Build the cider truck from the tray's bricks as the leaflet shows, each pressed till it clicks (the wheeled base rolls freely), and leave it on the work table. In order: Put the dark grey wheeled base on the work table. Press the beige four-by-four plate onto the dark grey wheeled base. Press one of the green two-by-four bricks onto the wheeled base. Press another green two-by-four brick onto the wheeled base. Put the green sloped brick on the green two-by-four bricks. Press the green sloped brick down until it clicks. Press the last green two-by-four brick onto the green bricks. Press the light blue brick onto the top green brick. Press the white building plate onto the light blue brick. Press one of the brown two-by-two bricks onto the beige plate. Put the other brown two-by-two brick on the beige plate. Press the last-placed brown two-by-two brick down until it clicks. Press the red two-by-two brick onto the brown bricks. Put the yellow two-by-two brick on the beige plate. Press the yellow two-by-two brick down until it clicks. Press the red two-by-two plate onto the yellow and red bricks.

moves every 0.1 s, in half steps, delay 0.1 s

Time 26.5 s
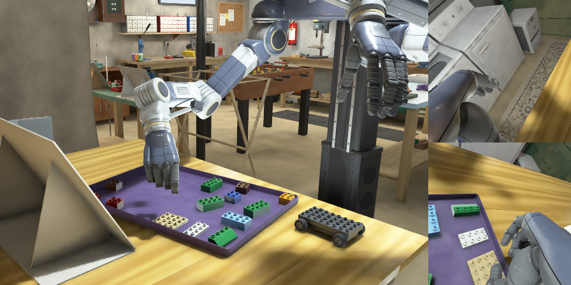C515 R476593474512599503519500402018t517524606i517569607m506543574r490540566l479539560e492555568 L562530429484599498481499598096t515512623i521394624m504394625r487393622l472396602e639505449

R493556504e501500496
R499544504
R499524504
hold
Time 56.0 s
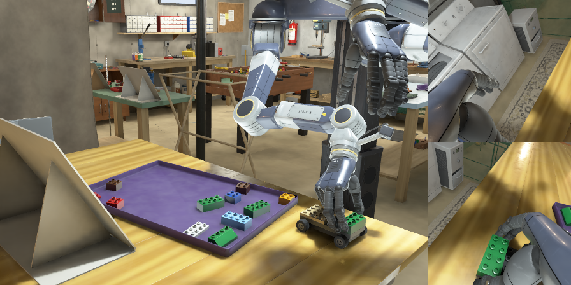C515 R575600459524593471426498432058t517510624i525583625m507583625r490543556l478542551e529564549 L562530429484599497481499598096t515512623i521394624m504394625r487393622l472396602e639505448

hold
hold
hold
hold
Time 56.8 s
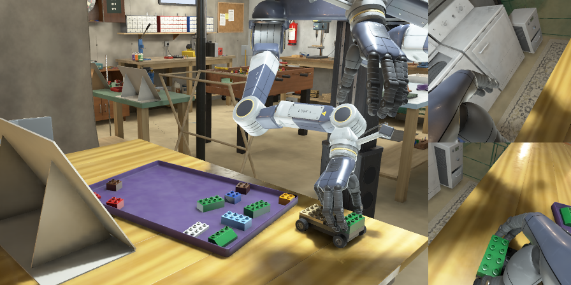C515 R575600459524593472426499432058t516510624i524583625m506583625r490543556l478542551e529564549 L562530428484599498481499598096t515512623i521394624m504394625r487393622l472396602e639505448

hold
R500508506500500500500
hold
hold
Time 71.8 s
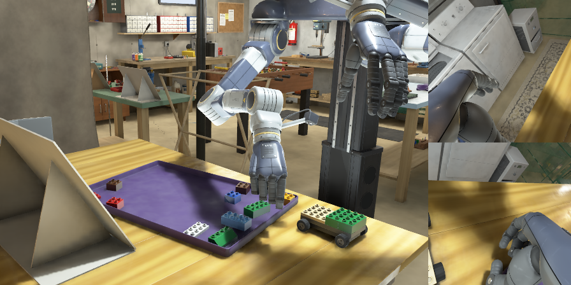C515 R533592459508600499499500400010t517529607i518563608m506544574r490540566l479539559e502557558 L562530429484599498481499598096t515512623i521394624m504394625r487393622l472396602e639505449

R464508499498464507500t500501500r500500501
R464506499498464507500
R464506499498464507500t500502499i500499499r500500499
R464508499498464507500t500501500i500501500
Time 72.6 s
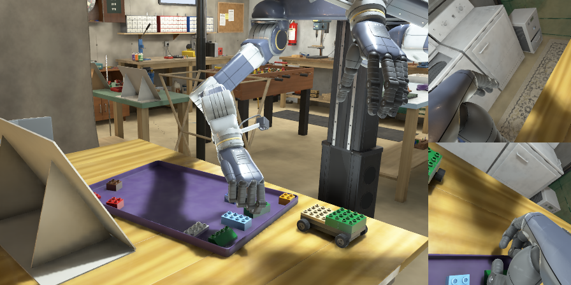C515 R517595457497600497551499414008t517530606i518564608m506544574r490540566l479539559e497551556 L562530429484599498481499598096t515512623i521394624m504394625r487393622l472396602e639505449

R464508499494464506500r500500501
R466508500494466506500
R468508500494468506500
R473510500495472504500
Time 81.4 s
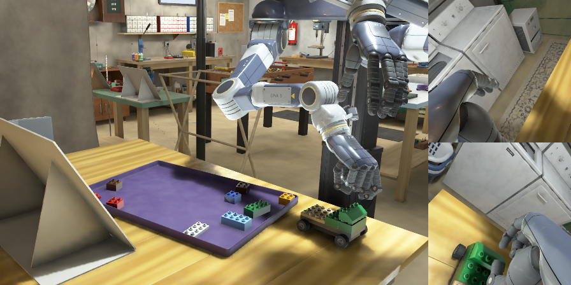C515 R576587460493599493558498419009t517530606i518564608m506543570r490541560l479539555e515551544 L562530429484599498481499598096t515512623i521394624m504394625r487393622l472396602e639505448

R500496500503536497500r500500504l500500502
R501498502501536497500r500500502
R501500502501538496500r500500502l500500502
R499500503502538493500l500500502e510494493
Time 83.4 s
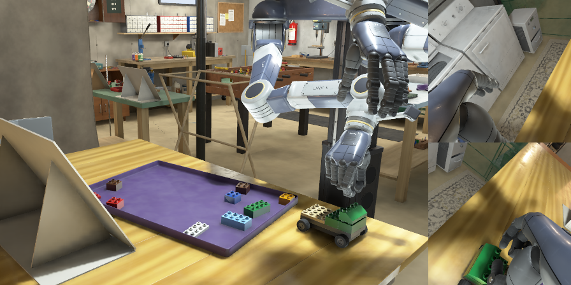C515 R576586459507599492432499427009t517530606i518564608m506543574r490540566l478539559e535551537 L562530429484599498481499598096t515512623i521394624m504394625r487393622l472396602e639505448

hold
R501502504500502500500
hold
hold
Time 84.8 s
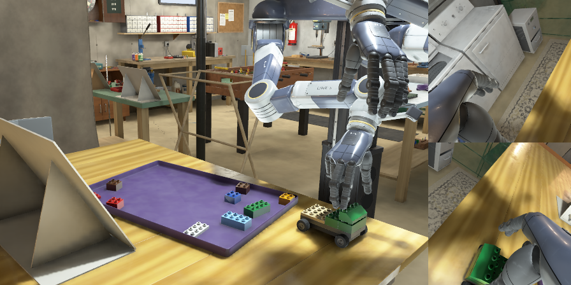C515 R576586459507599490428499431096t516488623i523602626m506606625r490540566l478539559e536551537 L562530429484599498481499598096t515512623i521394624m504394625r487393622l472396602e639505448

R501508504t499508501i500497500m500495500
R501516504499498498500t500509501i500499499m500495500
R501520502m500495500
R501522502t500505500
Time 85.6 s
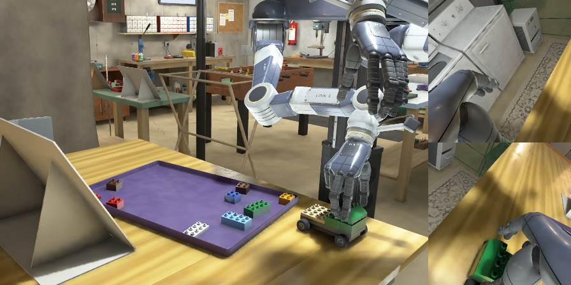C515 R576593459508599490428499430078t515503624i524600626m506593625r490540566l478539559e536554539 L562530429484599498481499598096t515512623i521394624m504394625r487393622l472396602e639505448

R501510504t500505500m500495500
R501508504t500505500i500502499m500495500
Rt500505500m500495500
Rm500495500
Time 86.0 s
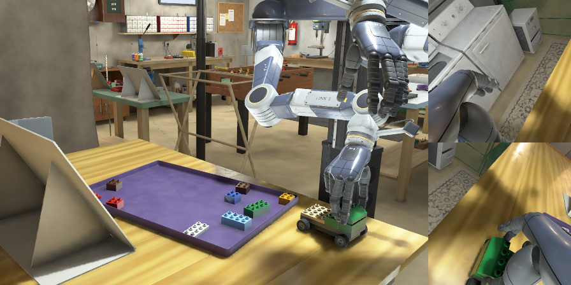C515 R576594459508599490428499430070t515509624i524600626m506587625r490540566l478539559e536554539 L562530429484599498481499598096t515512623i521394624m504394625r487393622l472396602e639505448

Rt500499500m500495500
Rt500505500i500502500m500498500
Rt501517498i500496501m500492498r500501498l501500498
Rt502530495i499489502m500487497r500500497
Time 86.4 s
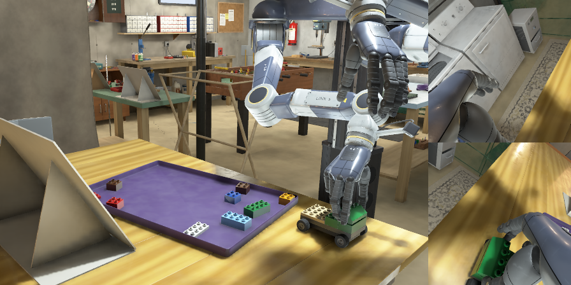C515 R576594459508599490428499430067t516511624i524600626m506586625r490540566l479539559e536554539 L562530429484599498481499598096t515512623i521394624m504394625r487393622l472396602e639505448

Rt502531494i499487503m500484497l501500497
R499502503t501529494i499488501m500479496r500500497
R499512503t500527494i500491500m500475495r500500497l501500498
R499524503t499527494r500500497l500500498
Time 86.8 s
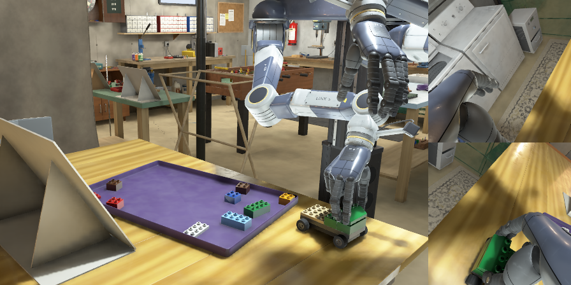C515 R576595458508599490428499430058t517515624i523589628m506587625r490540562l479539556e536554539 L562530429484599498481499598096t515512623i521394624m504394625r487393622l472396602e639505448

R499532504t499528493i500494500r500500497l500500498
R499536504
R497534505t500530493m499480497r500501497l500501498
hold
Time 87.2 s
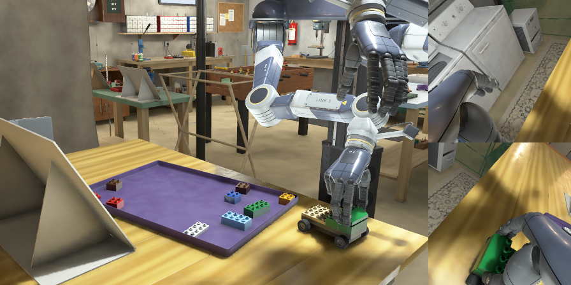C515 R576596458509599489429498430058t517515624i523589628m506587625r491540559l479540553e537555540 L562530429484599497481499598096t515512623i521394624m504394625r487393622l472396602e639505448

R498520507
R498512507r499501499l500501499
R497510505e497492497
hold
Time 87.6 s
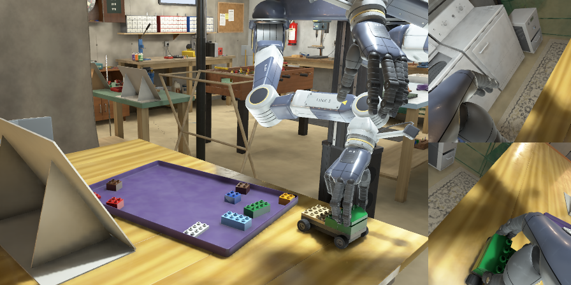C515 R576596458508599490429499430058t517515624i523589627m506587625r490541557l478541552e536554539 L562530429484599498481499598096t515512623i521394624m504394625r487393622l472396602e639505448

Rr500501499l500501499
hold
hold
hold
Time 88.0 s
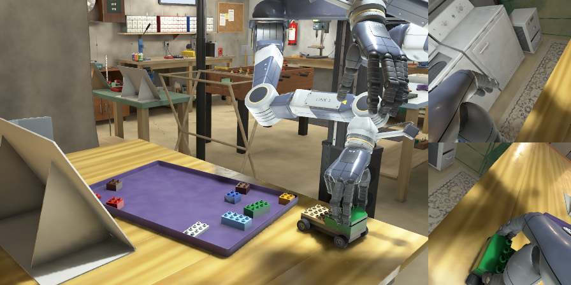C515 R576596458508599490429499430058t517516624i523589627m506587625r490542556l478542551e536554539 L562530429484599498481499598096t515512623i521394624m504394625r487393622l472396602e639505448

R503510501509500508500
R504510499516500516500
R504514499512500511500
R501520502
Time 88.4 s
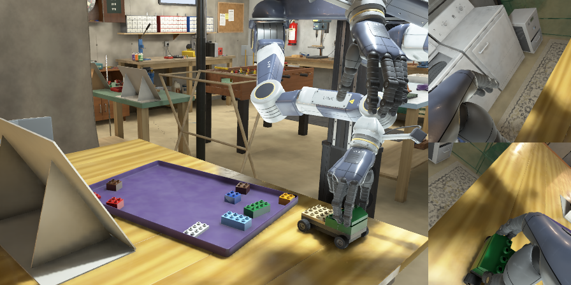C515 R577596458502600496429498430058t517516624i523590627m506588625r490542556l478542551e541550537 L562530429484599498481499598096t515512623i521394624m504394625r487393622l472396602e639505448

R497528505503500501500
R496536508
R496536508
R497530505
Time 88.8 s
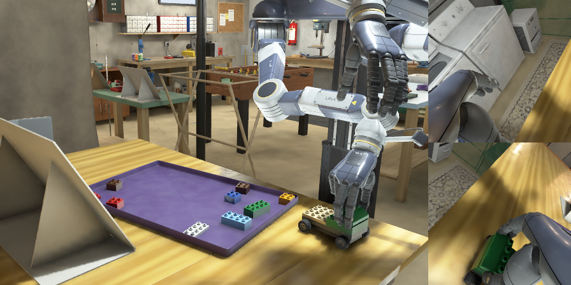C515 R577598458501600496429498429058t517516624i523590627m505587625r490542556l478542551e541551537 L562530429484599497481499598096t515512623i521394624m504394625r487393622l472396602e639505448

R499510504
R497500505
R497500505
hold
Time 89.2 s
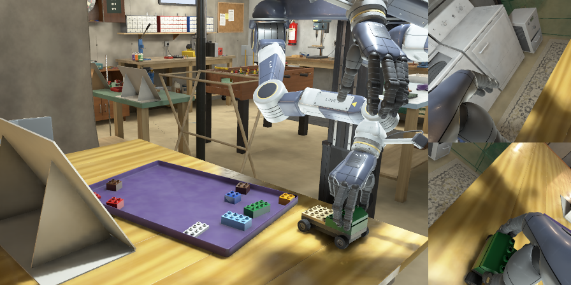C515 R576597458501600497429499430058t517516624i523590627m505587625r490542556l478542551e541551537 L562530428484599498481499598096t515512623i521394624m504394625r487393622l472396602e639505448

hold
hold
hold
hold
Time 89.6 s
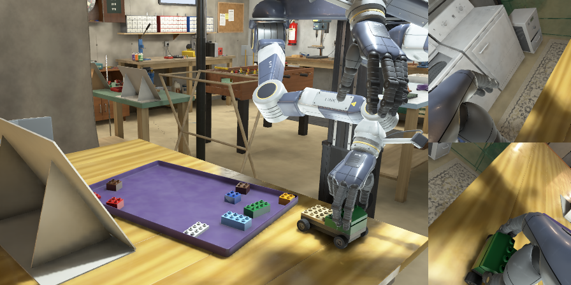C515 R576597458501600497429499430058t517516624i523590627m505588625r490542556l478542551e541551537 L562530429484599498481499598096t515512623i521394624m504394625r487393622l472396602e639505448

Rt501524495i500494500m500483497r500501500
Rt500509499i500498500m500493499
Rt500499500i500501500m500501500r500499500
Rt500498500m500502500r500499500
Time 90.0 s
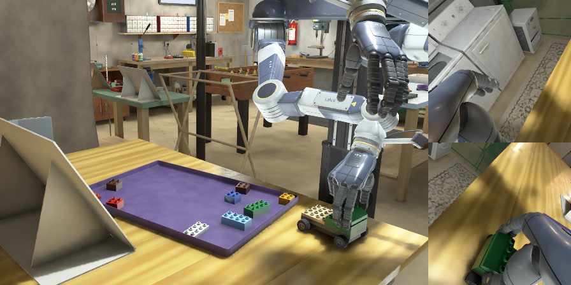C515 R576597458501600497429499430060t517514624i523591627m505588625r490542556l478542551e541551537 L562530429484599498481499598096t515512623i521394624m504394625r487393622l472396602e639505448

Rt500497500i500503501m500503501
Rt500497500m500504500
Rt500497500i500503500
Ri500502500m500500499
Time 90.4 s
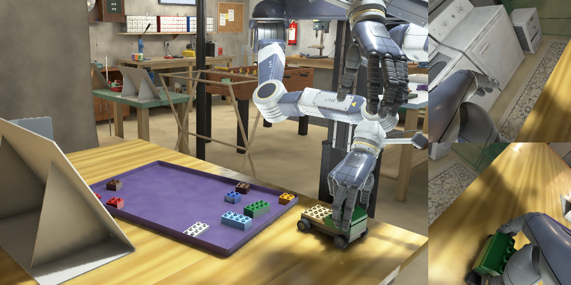C515 R576598458501600497429499430068t517511624i523594628m505593625r490542556l478542551e541551537 L562530429484599498481499598096t515512623i521394624m504394625r487393622l472396602e639505448

Rm500498500
hold
hold
R499496503494506494500
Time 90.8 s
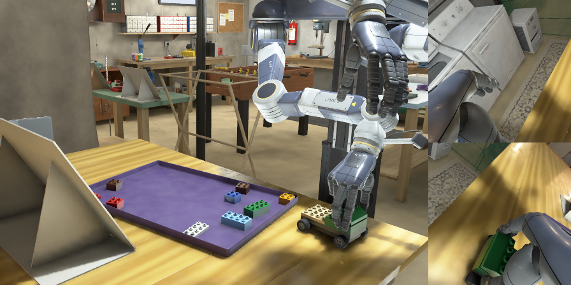C515 R576598458501600497429499430068t517510624i523595627m505591625r490542556l478542551e541551537 L562530429484599498481499598096t515512623i521394624m504394625r487393622l472396602e639505448

R497490503486512488500
R494488502488510489500t500499500
R496492499t499492500i500504499r500498503l500499501
R497496499i500503499r500499506l501497503
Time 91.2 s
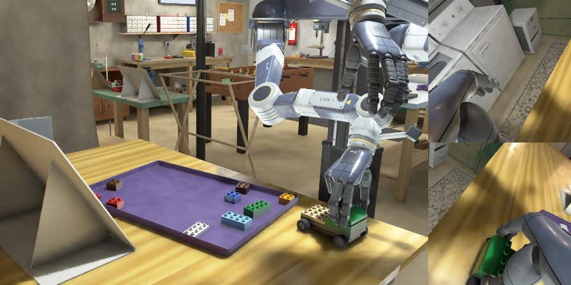C515 R576595457507599490425499434070t517508624i523595627m505591625r490541557l478542551e538553538 L562530429484599498481499598096t515512623i521394624m504394625r487393622l472396602e639505448

Rt499494500i500501499m501500500l501498505
Rt499498500i500499499r500500503l500500504
Rt499500500i501503498r500500502l500500503
Ri501501498r500500502
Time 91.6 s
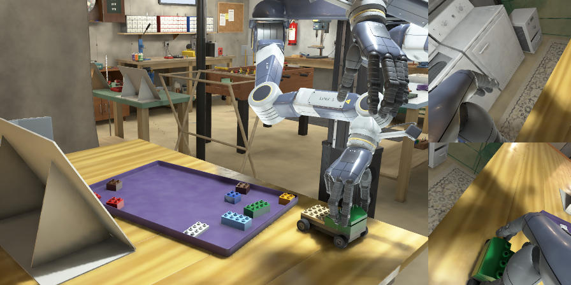C515 R576595457507599490425499434074t516502624i523592628m506591625r490540562l478540556e538553538 L562530429484599498481499598096t515512623i521394624m504394625r487393622l472396602e639505448

Ri501502498l500500502
Rr500500502l500500502
Rt500498500i500501498m500503500r500500502
Rt500489500i500509499m500511500r500500502
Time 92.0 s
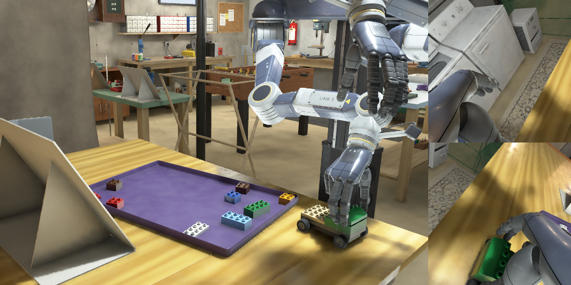C515 R575595457507599490425499434075t515502624i524593626m506591625r490540565l478540558e538553538 L562530429484599498481499598096t515512623i521394624m504394625r487393622l472396602e639505448

Rt500486499i500510499m500515500l501500501
hold
Rt500495499i500505499
hold
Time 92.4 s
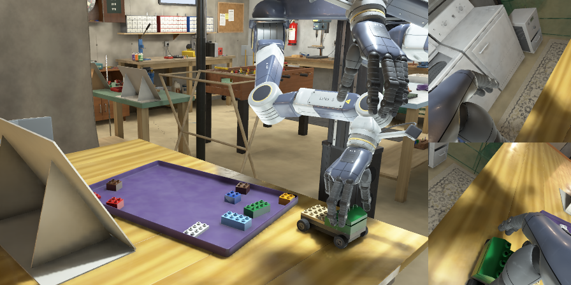C515 R575595457507599490425499434096t515488623i524605624m506606625r490540566l479540559e538553538 L562530429484599498481499598096t515512623i521394624m504394625r487393622l472396602e639505448

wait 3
Rt500504501i500498501m500498500
Rt500513501i500489501m500489500
Rt500514501i500489501m500488500
Rt500512501i500488500m500488500
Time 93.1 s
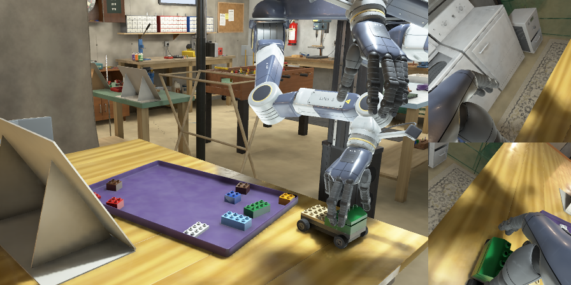C515 R575595457507599490425499434090t515494624i524598626m506599625r490540566l479540559e538553538 L562530429484599498481499598096t515512623i521394624m504394625r487393622l472396602e639505448

Rt500502502i500500501m500499500
Rt500512499i500484500m500483500
Rt500505498i500493500m500493500
Rt500500498i500499499m500499500
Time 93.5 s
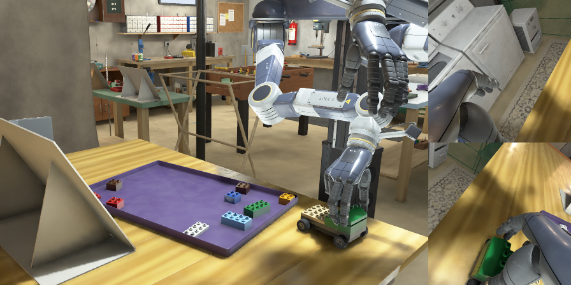C515 R575595457507599490425499434064t515507626i524586627m506586626r490540566l479540559e538553538 L562530429484599498481499598096t515512623i521394624m504394625r487393622l472396602e639505448

Rt500495499i500507499m500507500
Rt500495499
Rt500498500
hold
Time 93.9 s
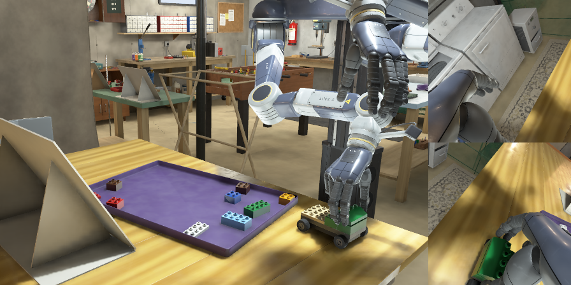C515 R575595457507599490425499434073t515503624i524591625m506591626r490540566l479540559e538553538 L562530429484599498481499598096t515512623i521394624m504394625r487393622l472396602e639505448

hold
hold
Rm500499500
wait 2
Rt500505500i500494500m500495500
R499502504
Ri500494500m500495500
Rt500504500i500495500m500495500
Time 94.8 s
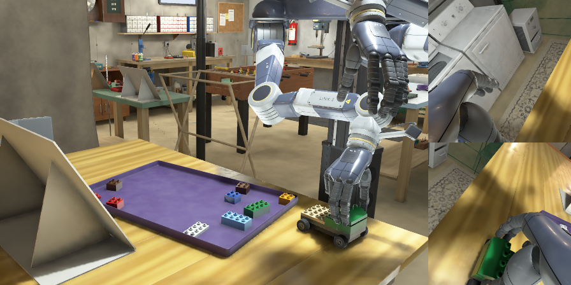C515 R575595457507599490425499434064t515507624i524586625m506586626r490540566l479540559e538553538 L562530429484599498481499598096t515512623i521394624m504394625r487393622l472396602e639505448

Rt500504500i500495500m500495500
Rt500499500i500499500m500499499
Rt501508500i499497500m500497499r500500499l500500499
Rt501517499i499493500m500493499r500500497l500500497
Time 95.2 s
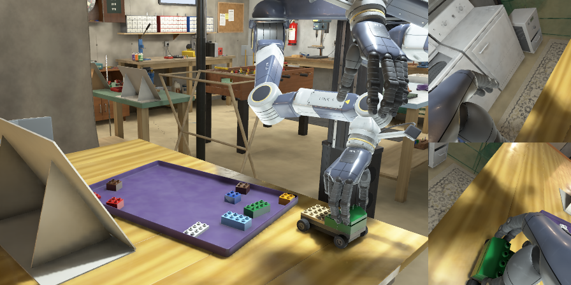C515 R575595457507599490425499434062t515507624i524583625m506584625r490540566l479540559e538553538 L562530429484599498481499598096t515512623i521394624m504394625r487393622l472396602e639505448

Rt502526497i499488499m500488498
R501502502t502531495i499485499m499485497r500500497
Rt502531494i499484498r500500497l501500498
R502506499504500505500t502533494i499482498m499483496l501501498
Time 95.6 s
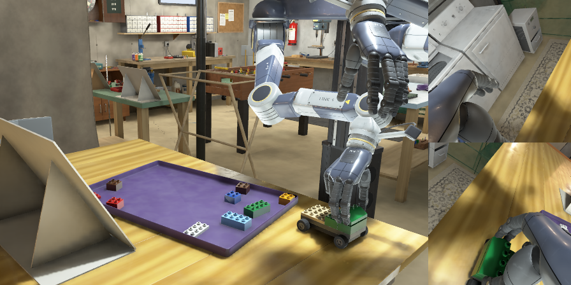C515 R575595457507599490425499434058t515510624i524583625m506583625r490540563l479540556e538553538 L562530429484599498481499598096t515512623i521394624m504394625r487393622l472396602e639505448

R502508499507500508500r500500497l500501498
R501514502509500510500r500500497l500500498
R501520502511500509500
R499528504509500508500r500501497l500501498
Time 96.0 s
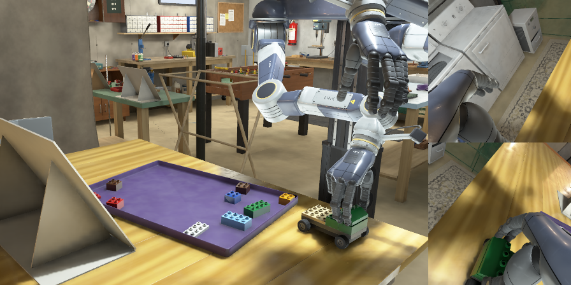C515 R576596457502600495425498434058t515510625i524582625m506582625r491540559l479540554e543549536 L562530429484599498481499598096t515512623i521394624m504394625r487393622l472396602e639505448

R498534507
R496534508
Rr499501499l500501499
R501500502
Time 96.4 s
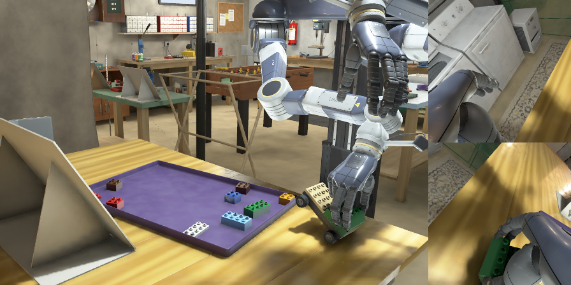C515 R575599457500600498425499434057t514509625i524582626m506582624r491541557l479541552e544550536 L562530429484599498481499598096t515512623i521394624m504394625r487393622l472396602e639505448

R501488504
R499490504t503534493r500502499
R499498504
hold
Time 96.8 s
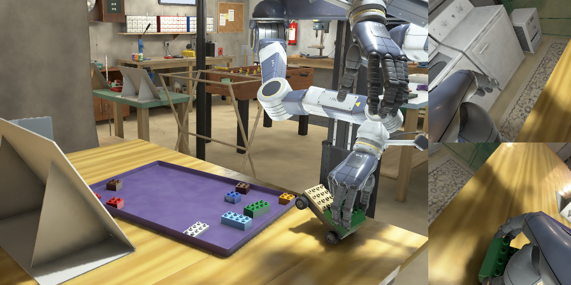C515 R575597457500600498425499434058t514509625i524582626m506582625r490543556l478542551e544550536 L562530429484599498481499598096t515512623i521394624m504394625r487393622l472396602e639505448

hold
hold
hold
hold
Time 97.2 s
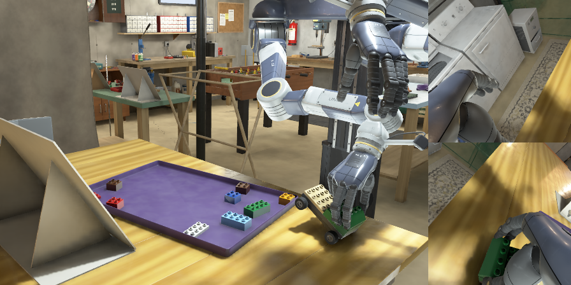C515 R576597457500600498425498434057t514509624i524582626m506582625r490543556l478542551e544550536 L562530429484599498481499598096t515512623i521394624m504394625r487393622l472396602e639505448

hold
R499500504494500495500
R497498505488500489500
R496498508482500485500e458520513
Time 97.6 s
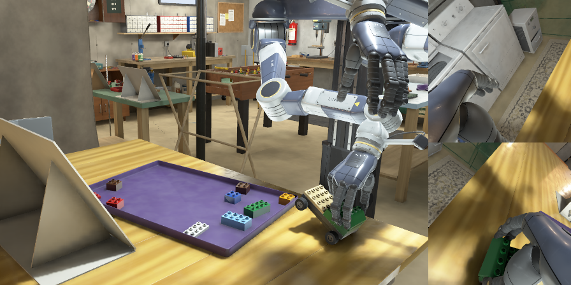C515 R576597457502600495425498434057t514509624i524582626m506582625r490543556l478542551e541552537 L562530429484599498481499598096t515512623i521394624m504394625r487393622l472396602e639505448

R496498508479500481500
R496500508476500478500
R498500507476500476500
R498502507476500478500t504534493
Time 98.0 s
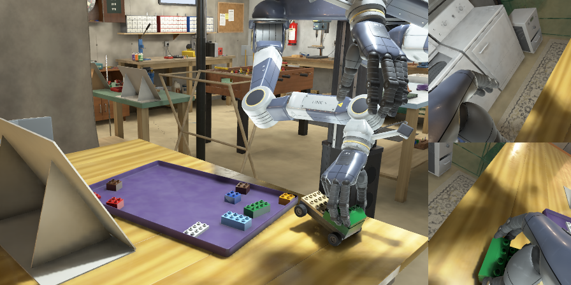C515 R575596457517596479425499434057t514509624i524582626m506582625r490543556l478542551e531559544 L562530429484599498481499598096t515512623i521394624m504394625r487393622l472396602e639505448

R498502507477500480500
R498502507482500483500
R497502505485500486500
R499502504488500489500
